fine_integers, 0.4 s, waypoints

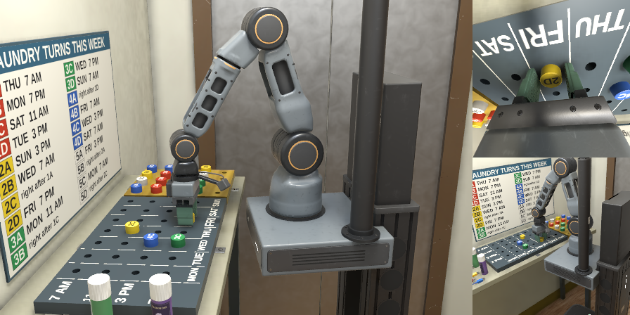R 347 23 38, 0 0 -100, 19 98 0, 45. Base. Camera 328 1158 540, -9 -95 -29, -99 10 -2
34666,2305,3814,2985,31251,-17,4498,0,0,0

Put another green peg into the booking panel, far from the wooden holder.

34536,1357,7175,2989,31237,-15,4498,1,0,0
